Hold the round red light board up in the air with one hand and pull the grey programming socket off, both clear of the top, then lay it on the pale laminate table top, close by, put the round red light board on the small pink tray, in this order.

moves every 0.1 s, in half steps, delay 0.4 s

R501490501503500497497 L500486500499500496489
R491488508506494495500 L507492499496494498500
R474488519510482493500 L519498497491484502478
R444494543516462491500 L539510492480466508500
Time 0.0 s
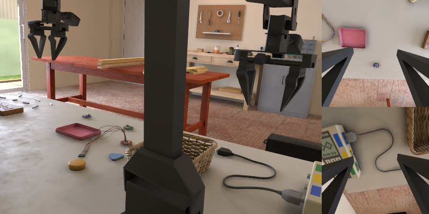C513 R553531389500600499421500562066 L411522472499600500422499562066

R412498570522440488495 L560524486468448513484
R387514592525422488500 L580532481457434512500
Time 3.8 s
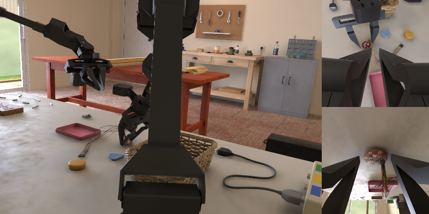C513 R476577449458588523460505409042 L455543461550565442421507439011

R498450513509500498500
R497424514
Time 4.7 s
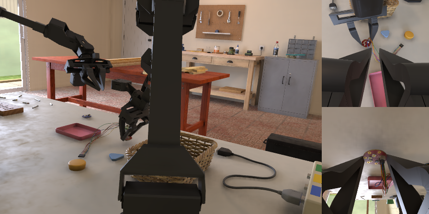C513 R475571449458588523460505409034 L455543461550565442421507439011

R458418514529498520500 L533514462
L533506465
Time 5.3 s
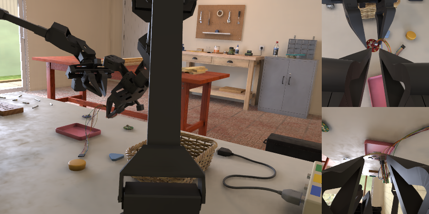C513 R463557452443573538462517409033 L457548457550565442421507439011

hold
hold
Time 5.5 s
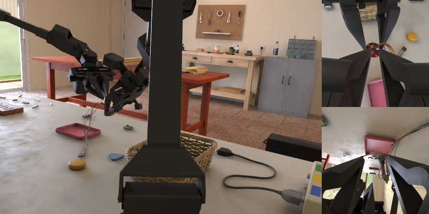C513 R462556452442572539461518409033 L459549455550565442421507440011

hold
hold
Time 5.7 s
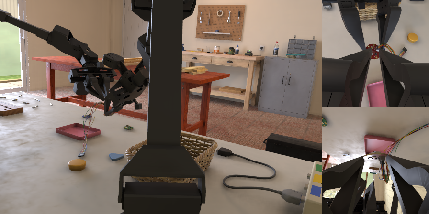C513 R462556452442571539461518410033 L459549454550565442421507439011

hold
hold
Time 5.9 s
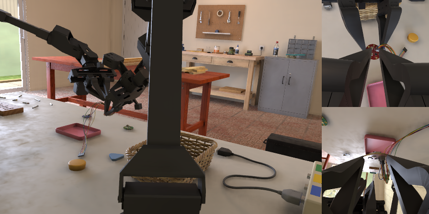C513 R462555452442571539462519410033 L460549454550565442421507439011

hold
hold
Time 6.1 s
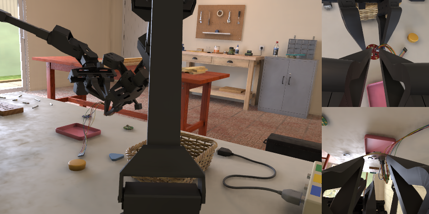C513 R462555452442571539462519410033 L460549454550565442421507439011

R497454503
hold
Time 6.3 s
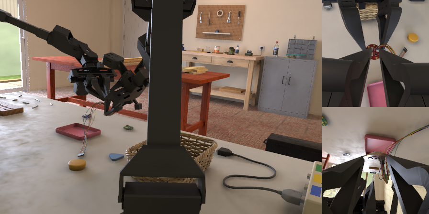C513 R462555452442571539462519410033 L460549454550565442421507439011

hold
hold
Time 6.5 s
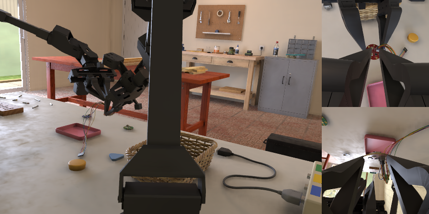C513 R462555452442571539462519410033 L460549454550565442421507439011

hold
L509484498
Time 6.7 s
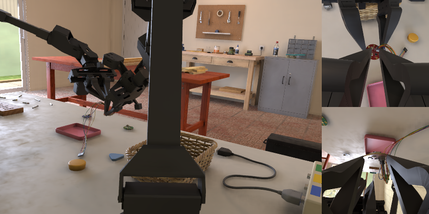C513 R462556452442571539462519410033 L460549454550565442421507439011

hold
hold
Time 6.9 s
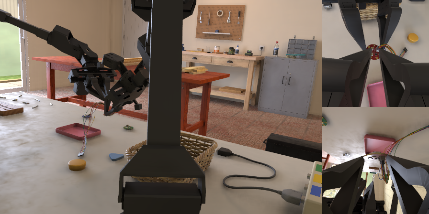C513 R462556452442571539462519410033 L460549454550565442421507439011

R500466503510500508500 L506472495502500490500
R501478501511498515500 L502464493504500483500
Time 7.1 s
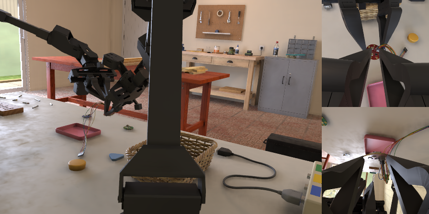C513 R462556452442571539462519410033 L460549454550565442421507439011

R504482499516498526500 L499466490508498476500
R506484500517496536500 L498468489511498474500
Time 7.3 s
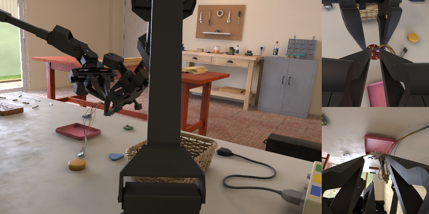C513 R462556452442571539462519410033 L460549454550565442421507439011

R506484500515498535500 L498460489513498472500
R506488503511500530500 L499456490510498475500
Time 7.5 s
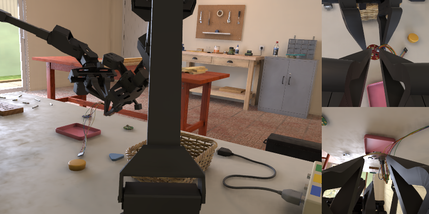C513 R462556452441571539462519410033 L460549454550565443421507439011

R503488503508500520500
hold
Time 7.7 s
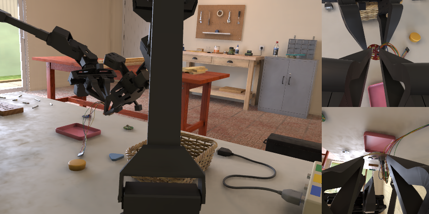C513 R462555452437566541462520410033 L460551454552564444421510439011

R501492501
hold
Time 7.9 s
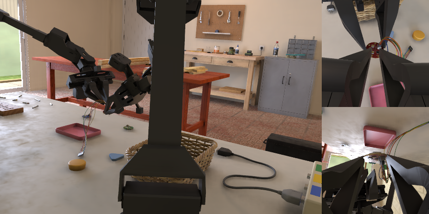C513 R463554452429556543462521410033 L460552453556563447422518440011

hold
L505462493
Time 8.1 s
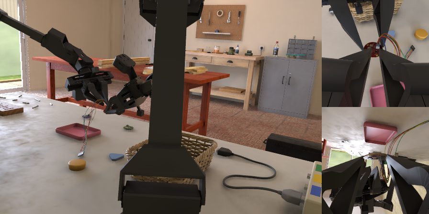C513 R463554452427552544461521410033 L459553453557563447423520440011

L506476489502500490500
L514482482502502490500
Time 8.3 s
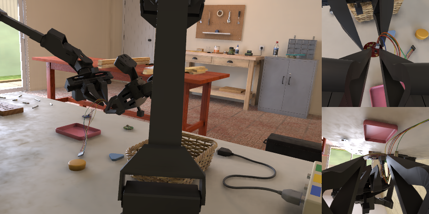C513 R463554452426551544461520410033 L459553453558563448423521440011

L519486477502502490500
L524488476
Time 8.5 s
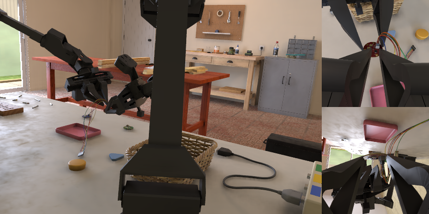C513 R463554452426551544460520410033 L459553453558563448423521440011

L525492477
L522490483
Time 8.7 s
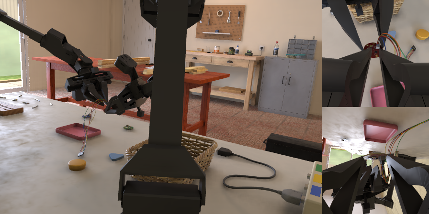C513 R463554452426551544460520410033 L460553453559562448423522440011

L518488487500498494500
hold
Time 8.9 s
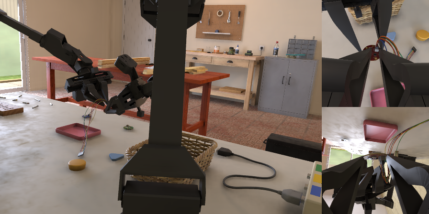C513 R463554452426551544460520410033 L460552451559562448423523440011

L513484494
hold
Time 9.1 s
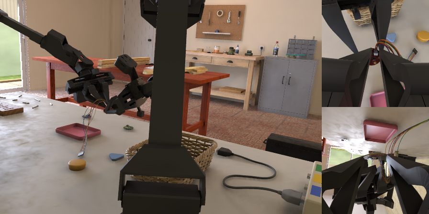C513 R463554452426551544460520410033 L462553449559562448423524441011

hold
hold
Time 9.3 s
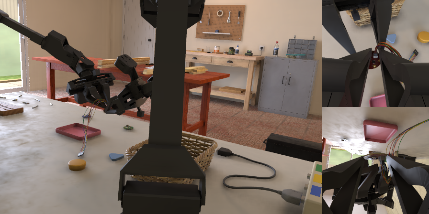C513 R463554452426551544460520410033 L462554448560561448423525441011

hold
L506484495499502496500
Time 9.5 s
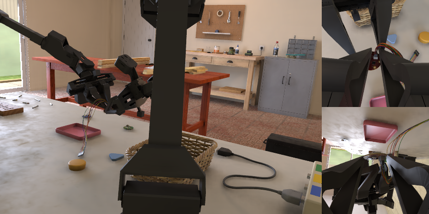C513 R463554452426551544460520410033 L463554448560561449424525441011

L506484495500502497489
L505484493
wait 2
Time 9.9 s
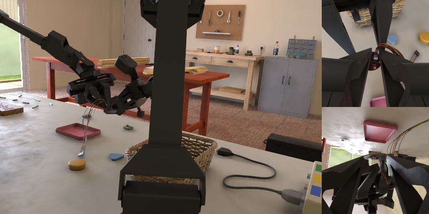C513 R463554452426551544460520410033 L463554448560561449424525441011

hold
hold
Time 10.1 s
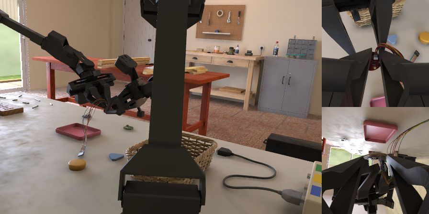C513 R463554452426551544460520410033 L463554448560561449423525441006

R500494503 L506458495499502493500
R500496503 L507436493498502489500
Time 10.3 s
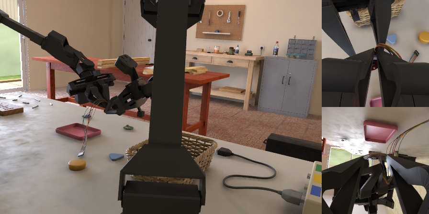C513 R463554452426551544460520410033 L463554448560562449423525441003

R500498506 L507428493499502487500
R501500507501502501500 L509426492
R503504506 L509422492
R503504506 L509418489
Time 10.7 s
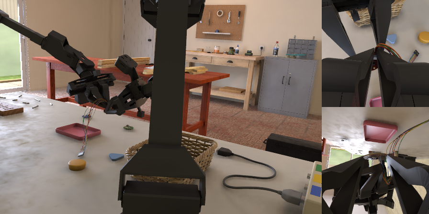C513 R463554452426551544460520410033 L463554448559562449423525441003

R503506506 L509416489
R503506506 L508414488
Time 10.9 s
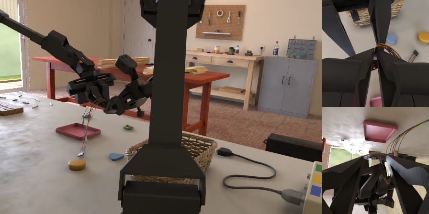C513 R463554452426550544460520410033 L463554448559562449423524441003

R504508507 L509412486
L509410486
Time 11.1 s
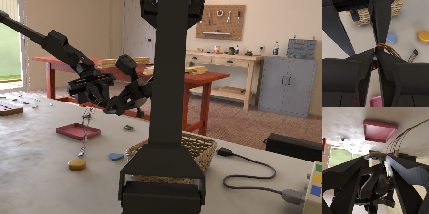C513 R463554452426550544460520411033 L463554448559563449423524441003

hold
R504504507503500497500
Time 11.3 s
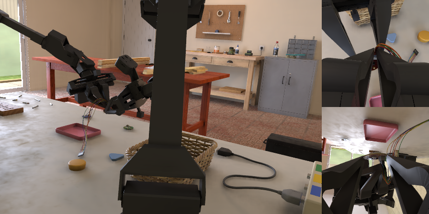C513 R463554453426550545460520411033 L462554448558563449423524441003

R504498507
hold
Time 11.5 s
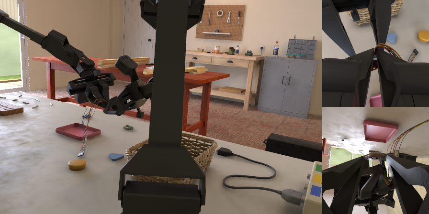C513 R462554453425550545459519411033 L462554448558563449423524441003

hold
hold
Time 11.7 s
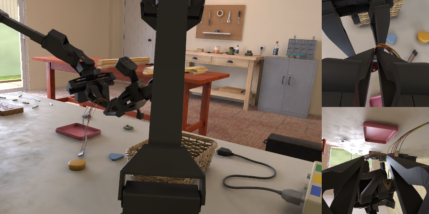C513 R463556453426550544460519410033 L463552447559562448423525442003

hold
hold
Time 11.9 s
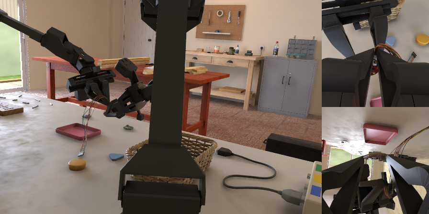C513 R463556453426550544460519410033 L463551447559562448423525442003

R508474500507502502500 L499442501498500489500
R517462495508502503500 L494450508499500490500
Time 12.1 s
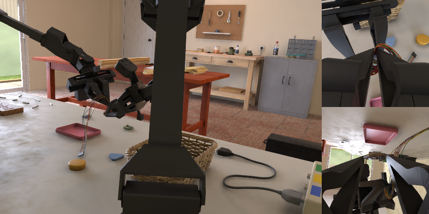C513 R463556453426551544460519410033 L463551447559562448423525442003

R533460489 L494468517502496496500
R549458491508500500500 L500490524506488503500
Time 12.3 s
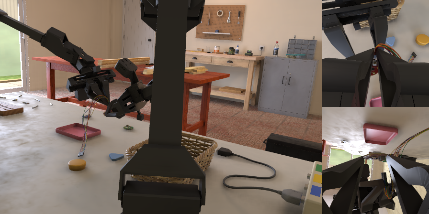C513 R463556453426551544460519410033 L463551447559562448423525442003

R566460510508500500500 L523516519511478515500
R582466534506500500500 L545542511516468526500
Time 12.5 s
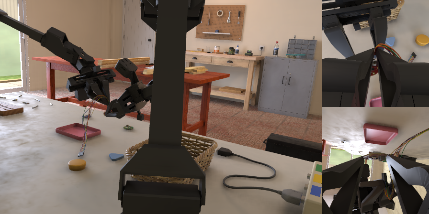C513 R463557452426550544460520411033 L463551447559562448423525442003

R591462555506500500500 L564568499518462538500
R592470565 L570584493519460542500
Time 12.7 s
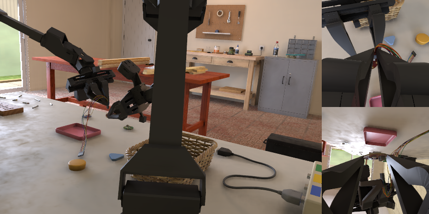C513 R465557451426550544459519411033 L462552448559563449423524441003

R578474559503500497500 L566580492517464536500
R559476547 L554572494516472529500
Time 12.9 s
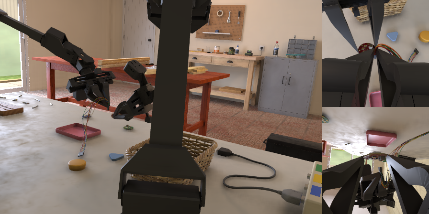C513 R470556451426550544460519410033 L463554450558567454426521436003

R535480530 L537562496511482517500
L519552497505492509500
